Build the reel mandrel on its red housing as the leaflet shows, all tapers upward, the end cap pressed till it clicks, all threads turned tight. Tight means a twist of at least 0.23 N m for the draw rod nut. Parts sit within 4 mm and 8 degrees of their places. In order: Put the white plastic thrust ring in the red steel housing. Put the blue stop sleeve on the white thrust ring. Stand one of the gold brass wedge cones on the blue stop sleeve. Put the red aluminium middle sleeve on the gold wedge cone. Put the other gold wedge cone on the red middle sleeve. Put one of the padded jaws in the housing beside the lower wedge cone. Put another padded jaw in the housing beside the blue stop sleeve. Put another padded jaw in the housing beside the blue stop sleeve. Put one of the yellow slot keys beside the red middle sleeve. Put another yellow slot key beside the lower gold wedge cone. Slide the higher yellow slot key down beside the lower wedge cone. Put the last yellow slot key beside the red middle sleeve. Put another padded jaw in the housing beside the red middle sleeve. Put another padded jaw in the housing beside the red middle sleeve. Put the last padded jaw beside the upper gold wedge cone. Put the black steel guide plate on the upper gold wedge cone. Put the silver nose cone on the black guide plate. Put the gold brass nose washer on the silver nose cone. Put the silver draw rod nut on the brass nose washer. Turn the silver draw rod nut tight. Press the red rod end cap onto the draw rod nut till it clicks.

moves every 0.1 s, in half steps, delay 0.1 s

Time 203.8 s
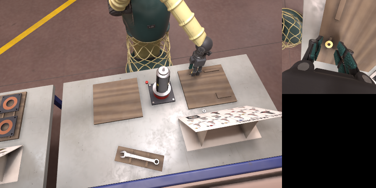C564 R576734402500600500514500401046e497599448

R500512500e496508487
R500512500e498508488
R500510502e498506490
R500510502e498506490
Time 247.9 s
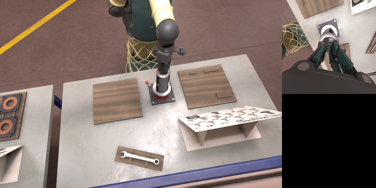C564 R521677369501600501456501410013e493580479

R500496500500496500500e468492489
R498500500500470500500e444490479
R498502500500442500500
R500500500500426500500e430494472
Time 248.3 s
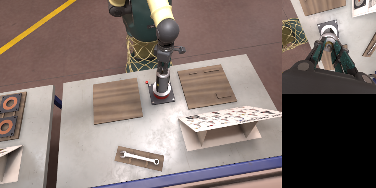C564 R521677369500600501471501404027e486579476

R502500502500412500500
R502500502502398500500
R500500500502392500500e409506453
R500500500500390500500
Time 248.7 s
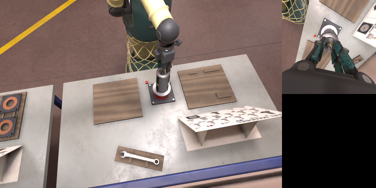C564 R521677369500600501540501408027e470578469

R500500500500390500500
R502500500502392500500e416526448
R502502500502392500500
R498502498502392498500
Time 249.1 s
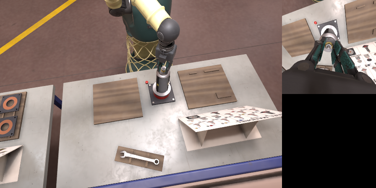C564 R521677369500600501595500468027e451582458

R500500502500392498500e428536448
R502500502500392500500
R502500500500392500500
R502500500502390500500e445548451
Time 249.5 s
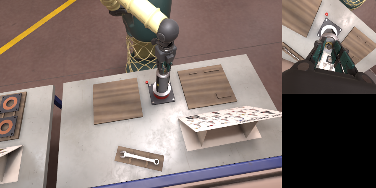C564 R521677369500600501587499549027e435590448

R500500502502392500500
R500502500500392500500e456548455
R502502502500390500500
R502500500500392500500e466550457
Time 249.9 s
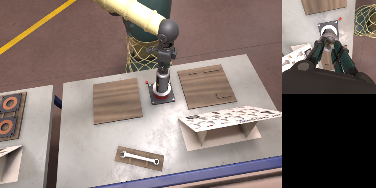C564 R521677369500600501522499598027e424600437

R502500500500390500500
R500502500502398500480
R500500502502438500500
R502500502500484500500e493510493
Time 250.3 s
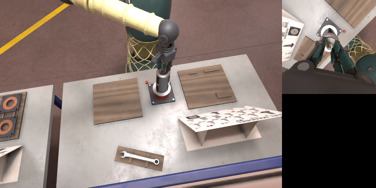C564 R521677369500600501448499585016e418610429

R502500500498540500500
R502500500500584500500
R502500500500604500500e524458534
R502500500498606500500
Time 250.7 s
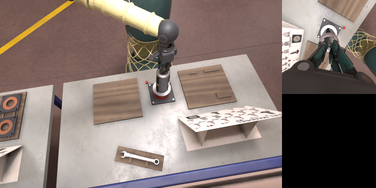C564 R521677369501600501483499599013e419607431

R502498500498606500500e535454539
R502498500500606502500
R502498500500604502500
R502498500498602502500e546456545
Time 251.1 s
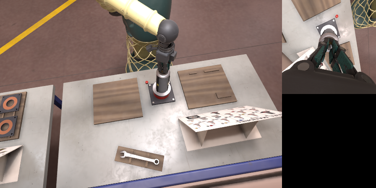C564 R521677369501600501560498580013e426598439

R502498500498604502500
R500498500500604502500
R502498500498604502500e561460548
R500498500498604502500
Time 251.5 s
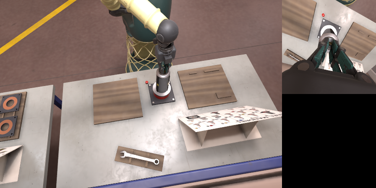C564 R521677369501600501599499514013e437588449

R500498500500604502500
R500498500500600502500
R500498500498582502500e562480540
R500498500498562502500
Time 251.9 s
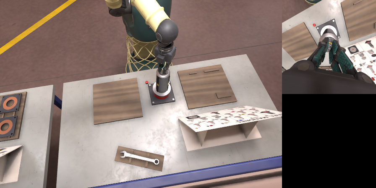C564 R521677369501600501581500441013e452581460

R500498500500554502500
R500496500500552502500
R500496500500552502500
R500496500500552502500e540496521
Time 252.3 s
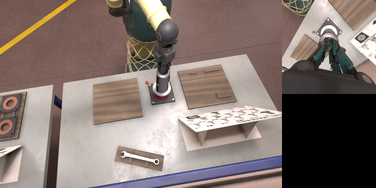C564 R521677369501600501550500413013e462579465

R500496500500552502500
R500496500500552500500
R500496500498554502500
R500496500498550502500
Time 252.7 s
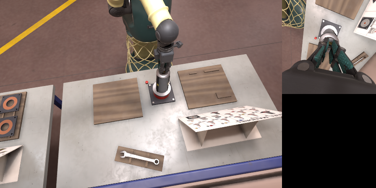C564 R521677369501600501512501401013e471578470

R500496500500530500500
R500496500500510500500
hold
hold
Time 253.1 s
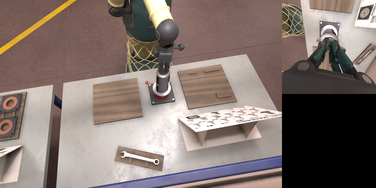C564 R521677369501600501494501400013e477578473

R500496500500522500500
R500496500500544500500e529500513
R500496500498552500500e511500506
R500496500498548502500e507500505
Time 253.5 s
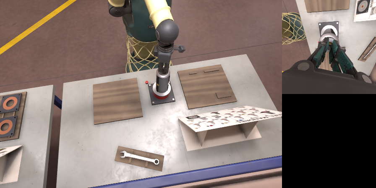C564 R521677369501600501473501404013e480578474

R500496500500530500500
hold
hold
R500496500500502500514
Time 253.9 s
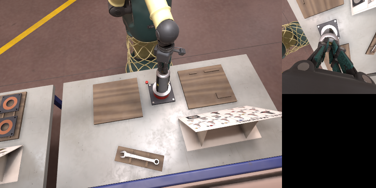C564 R521677369501600501457501410013e481578474

R500496500500496500500
R500498502500464500500
R500502502500428500500
R498502498500412500500e427500466
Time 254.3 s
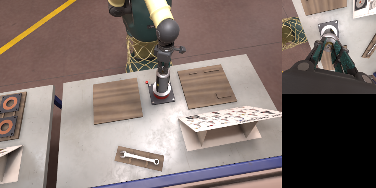C564 R521677369501600501475501403027e479578474

R500500498500410500500
R500500500500410500500e424508461
R502500502500414500480
R500500500500448500500
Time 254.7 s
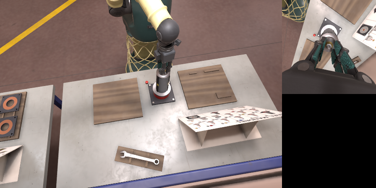C564 R521677369500600501542500409027e463579466

R500500500500484500500
R500500500500518500500
R500500500500542500500
R500498500500552500500e536494520
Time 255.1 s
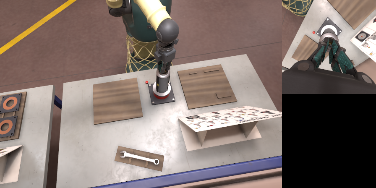C564 R521677369501600501548500412013e459579464

R500498500500550500500
R500498500500532500500
hold
hold
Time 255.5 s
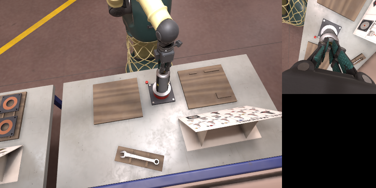C564 R521677369501600501523501403013e465579467

hold
R500498500500504500500
R500498500500504500517
hold
hold
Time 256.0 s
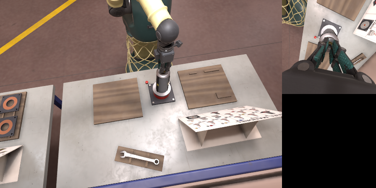C564 R521677369501600501522501402021e465579467

hold
hold
hold
R500478502
R497458505
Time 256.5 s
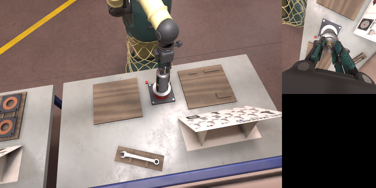C564 R521677369501600501521501402030e465578467

R485456517500496500500
R467468530500488500512
R445484546500466500500e427482533
R431502559500444502500e395486528
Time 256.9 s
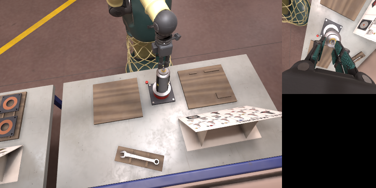C564 R518669373501600501525501403030e461576473

R435528558500430502500
R449552545502422502500
R470576528502416502500e412524459
R484594515502412502500e422536437
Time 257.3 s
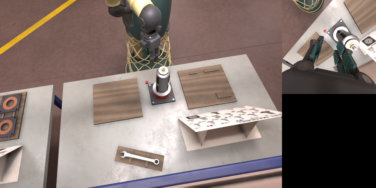C564 R504674385500600500569500427042e439575476

R488600510502410500500e433544429
R492600510500410500500e438550426
R492598510500410500500
R491600508500410500500
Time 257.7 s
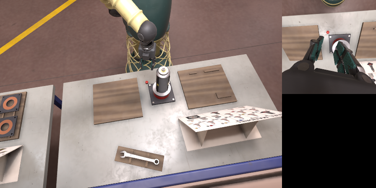C564 R501696387499600500599501488042e423584461

R491602508500412500500e457562426
R493602507500418500500e461564428
R493596507500438500500e481554438
R495588505500462500500e498540452
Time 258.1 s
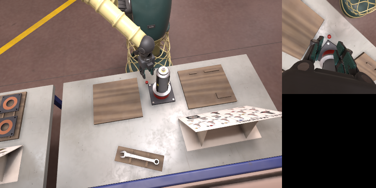C564 R499718389500600500585501552042e414597445

R501566504500482500500
R500544502
R498522500
R500506500
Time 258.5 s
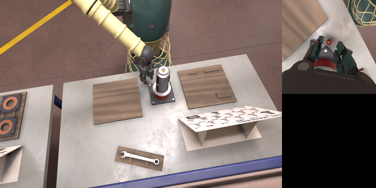C564 R498734390499600500574501567042e415604437

hold
hold
R502516502
R502532502
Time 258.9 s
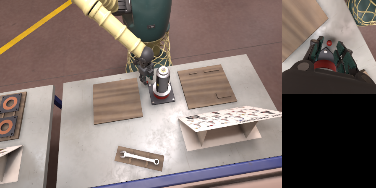C564 R498735390500600500575501567042e415604436

R502538500
R500532500e503516483
R500518502e496512489
Re497504496
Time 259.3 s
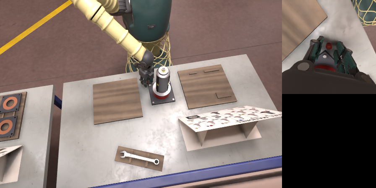C564 R499742390499600500575500566042e418606433

hold
R500500500500500500467
R500500500
hold
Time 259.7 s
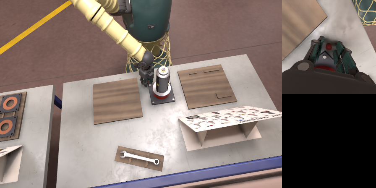C564 R499743390500600500575500567030e418607432

hold
hold
hold
R507498505502498498500
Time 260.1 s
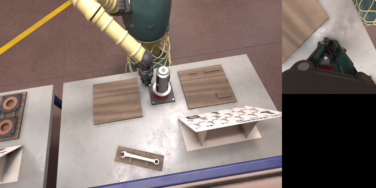C564 R498743389499600499575501566015e418607432

hold
hold
R507478505
R507454505
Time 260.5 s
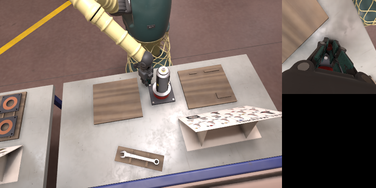C564 R498742389499600500575501566015e418607432

R509426503
R504410501
R502404498e470476540
R503400495e472480537
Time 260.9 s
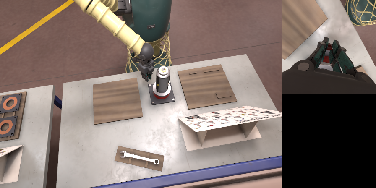C564 R499726390500600500575500567015e413602439

R509400492e484480533
R514400487e493480530
R522402484e504482524
R525402479e511484518
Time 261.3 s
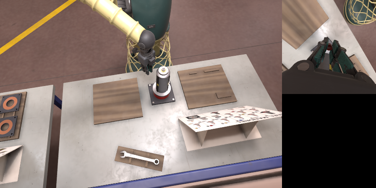C564 R501704388500600500574500567015e409598447

R528406477e518484511
R530408474e524484508
R532408472e529486505
R534412472e531488503
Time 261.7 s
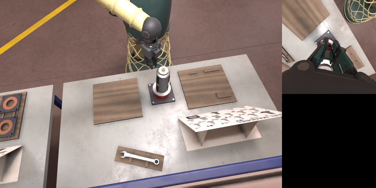C564 R507683382500600500574500567015e412594450

R535426467e538490495
R540446464e544496486
R546472460e549502477
R546492460e550506471
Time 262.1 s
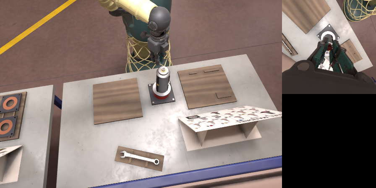C564 R514668375500600500574500567015e420592449

R535506469e536508475
R519510482
R507508495
hold
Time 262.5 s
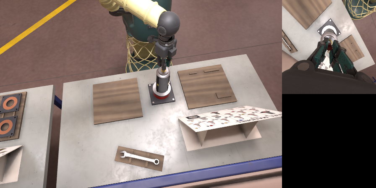C564 R521669369500600500574500567015e428594444

hold
R502500500
R502506500
R502510500
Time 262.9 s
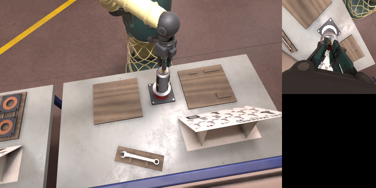C564 R521669369500600500574500567015e428594444

R500510500
R500510500
R500510502
R500512502
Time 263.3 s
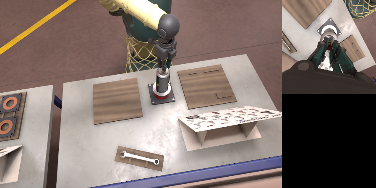C564 R521672369500600500574500567015e429594443

R500510500500500498500
R500510500
R500510500
R502512500
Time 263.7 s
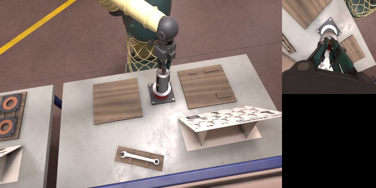C564 R521674369501600500574499567015e428595443

R502516500
R500520500
R500524500502500500500
R500526500
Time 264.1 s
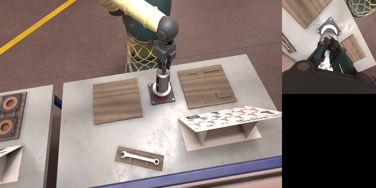C564 R521674369501600499575499567015e428594443

R500502500
hold
R500502500500500500500
hold
